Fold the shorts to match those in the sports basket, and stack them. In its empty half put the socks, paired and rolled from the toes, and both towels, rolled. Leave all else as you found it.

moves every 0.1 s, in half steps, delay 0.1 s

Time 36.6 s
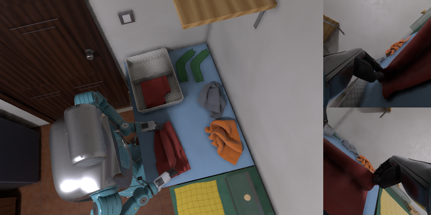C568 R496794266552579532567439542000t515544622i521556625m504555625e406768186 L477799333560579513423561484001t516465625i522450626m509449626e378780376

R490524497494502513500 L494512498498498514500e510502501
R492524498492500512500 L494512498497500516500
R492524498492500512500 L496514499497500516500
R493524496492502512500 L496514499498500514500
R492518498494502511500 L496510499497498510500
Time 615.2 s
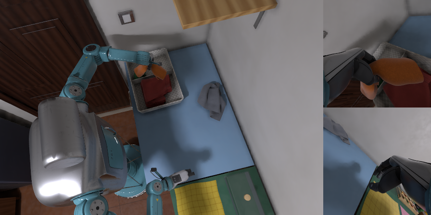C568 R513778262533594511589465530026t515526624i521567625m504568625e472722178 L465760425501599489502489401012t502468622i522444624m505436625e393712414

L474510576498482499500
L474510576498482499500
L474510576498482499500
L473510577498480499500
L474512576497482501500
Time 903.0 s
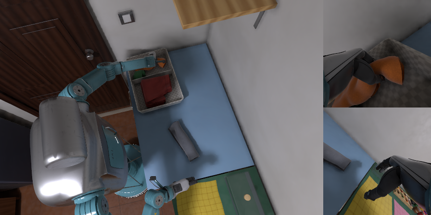C568 R512771251526596509591473531080t515499624i521594626m504594625e454729169 L469803463516598510522507403010t513474625i522448626m504450627e405735402

L497500510503494499500
L497502510503494499500
L495502509503492499500
L497500510502494501500t504478494i498514494
L496500511502494501500t504475493i498516494m501510495
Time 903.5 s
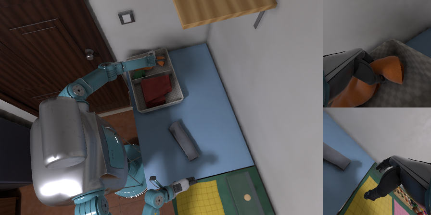C568 R512771251526596509591473531080t515499624i521594626m504594625e454729169 L468803466516598513528508404010t513474625i521448626m504450627e407735401

L496504511504494501500t505472492i498518493m501511494
L495506509t505470491i499519492m501512494
L496506507502496501500t506467489i498521491m500513493
L498506508502496501500t504474493i497514494m498510495
L498506506t503481496i497510496m497508496
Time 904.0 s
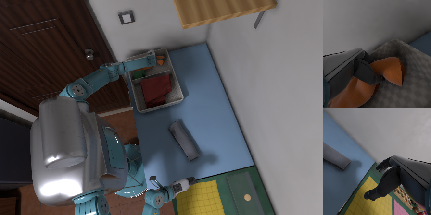C568 R512771251526596509591473531080t515499624i521594626m504594625e454729169 L467805469514598515532510406009t512474625i522450626m503450627e410735400

hold
hold
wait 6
Li499509497m501506497
L501500498t504491498i500497500m500494499
Lt504508500i500477502m500476501
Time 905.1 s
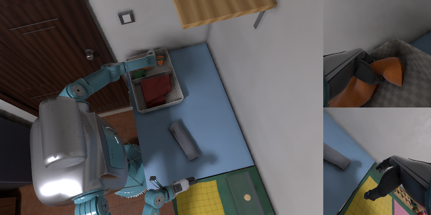C568 R512771251526596509591473531080t515499624i521594626m504594625e454729169 L467805469514598516532510406009t512475625i521449626m503451627e411735399

L501500498t503519499i500466500m501462500
L501500498t502522499i499472498m501469498
L501500498t501516499i499480497m501481497
Lt500506499i499492498m501489496
L501500498t500501500i500497500
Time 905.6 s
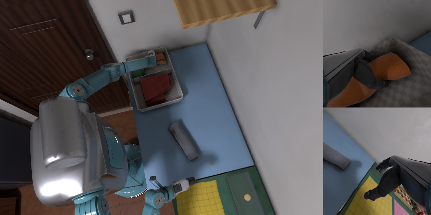C568 R512771251526596509591473531080t515499624i521594626m504594625e454729169 L467805468514598516532511406066t515494624i521413625m504414625e410735399

hold
L499500497m500497500
Li500501500
L501500498m500500501
Lm500501501
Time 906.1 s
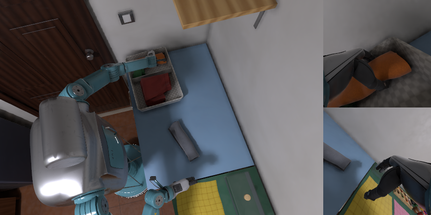C568 R512771251526596509591473531080t515499624i521594626m504594625e454729169 L467805468514598516532511406069t515494624i521412625m505408624e410735399

L503500497m500502501
Lm500504501
L501500496
hold
L501500498
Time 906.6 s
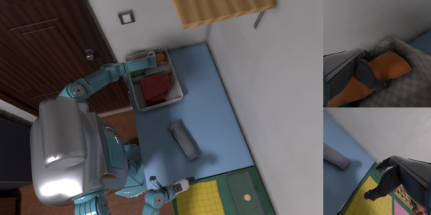C568 R512771251526596509591473531080t515499624i521594626m504594625e454729169 L467805467514598516532511406067t515494624i521413625m505412625e410735399

hold
L501500498
L501496496
L501492498
L501490498
L499490497
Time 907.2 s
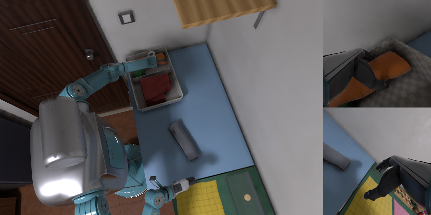C568 R512771251526596509591473531080t515499624i521594626m504594625e454729169 L468804466514598516532511406067t515494624i521413625m505412625e409735400

L501492498
L501492498
L501494498
hold
hold
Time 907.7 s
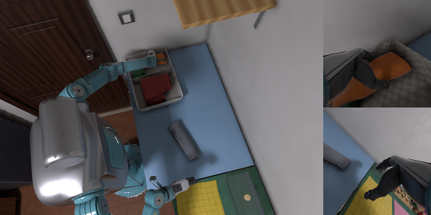C568 R512771251526596509591473531080t515499624i521594626m504594625e454729169 L468802466514598516532511406067t515494624i521413625m505412625e408735400

L500494500t500502500i500497500m499498500
L500486500499500497500t500507500i500493500m499494500
L500478500
L500472500496500499500e487484515
L499470497
L498468499496500499500
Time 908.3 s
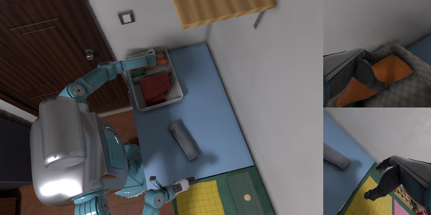C568 R512771251526596509591473531080t515499624i521594626m504594625e454729169 L468797466516598514532509406079t515501624i521406625m504406625e404732403

L499470497496502499500
L499470497
L500472494497504501500
L498474493497504501500
L499474491497504501500
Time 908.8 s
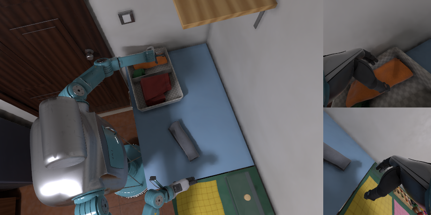C568 R512771251526596509591473531080t515499624i521594626m504594625e454729169 L467790465516598512530507405080t515501624i521406625m504406625e401730405

L499474489497504501500
L500472485497504501500
L501474484497504501500
L499474483497504501500
L500476481497504501500
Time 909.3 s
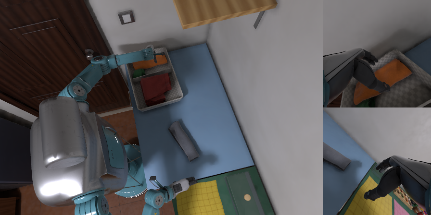C568 R512771251526596509591473531080t515499624i521594626m504594625e454729169 L467783461515598510527505404080t515501624i521406625m504406625e398728408

L500476479497504501500
L500476479497504501500
L502480482497504501500
L500486487
L500494494500502500500
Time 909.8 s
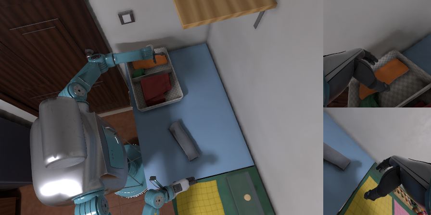C568 R512771251526596509591473531080t515499624i521594626m504594625e454729169 L468776456515599507523503403080t515501624i521406625m504406625e395726409

hold
L500500500
hold
hold
L489500494499500502500t500494500i500505500m500505500
L478502489499498504500
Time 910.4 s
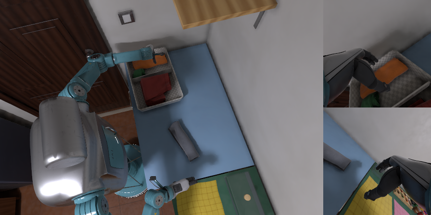C568 R512771251525596509591473531080t515499624i521594626m504594625e454729169 L467776455514599507522503403078t515500624i521407625m504407625e394725409

L466506483497498503500t500494500i500505500m500505500
L458510480496498505500t500495500i500505500m500505500e463484509
L452510478498498506500t500499500i500501500m500501500
L452512478496496507500t500493500i500505500m500502500
L455514477496496507500t500498500i500502500m500502500
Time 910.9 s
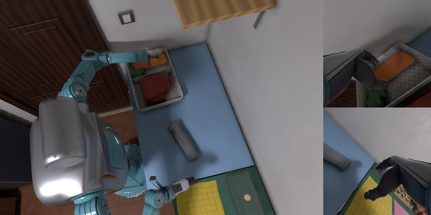C568 R512771251526596509591473531080t515499624i521594626m504594625e454729169 L456778449510599505525502403065t515493624i521413625m504413625e385722411

L457514478496498507500t500493500i500504500
L456518480496498507500t500487499i500509499m500506499
L456520480496498507500t500501500i500501500m500501500
L456524480496498507500t500504500i500498500
L458526480495498509500
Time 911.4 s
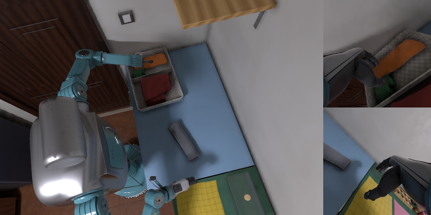C568 R512771251526596509591473531080t515499624i521594626m504594625e454729169 L445782444505600502526501403052t515485624i521419625m504417625e379719412

L468522483498498508500
L476518488498500506500
L487510494
hold
hold
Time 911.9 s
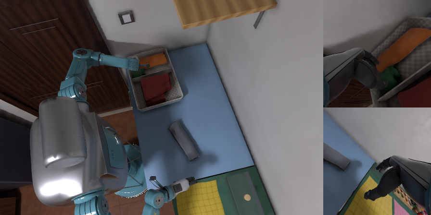C568 R512771251526596509591473531080t515499624i521594626m504594625e454729169 L438787441500600500527500404059t515490624i521416625m504416625e375717412

hold
L500506500t500498500i500501500
L496512499498500499500t500493500i500504500m500502500
L495520496496500499500t500497500i500502500
L495526496496500499500t500495500i500503500
L493530496496500499500t500489499i500508500m500505500
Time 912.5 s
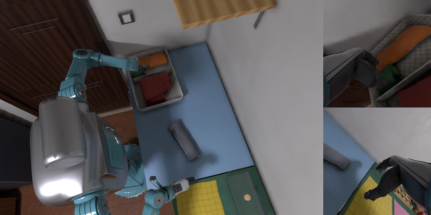C568 R512771251526596509591473531080t515499624i521594626m504594625e454729169 L438791440500600498527498404053t515486624i521419625m504417625e375719412

L493530496496500499500t500501500i500501500m500502500
L494524498496500499500
L494516498
L496508499498500499500
hold
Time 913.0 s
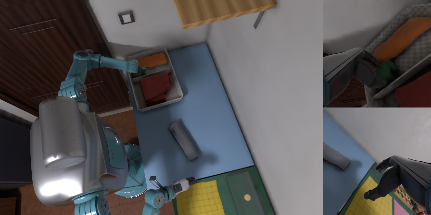C568 R512771251526596509591473531080t515499624i521594626m504594625e454729169 L436796439501600495527495404051t515486624i521420625m504420625e374720411

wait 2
L500502500
L500504500
L500508500
L500510500
L503510499
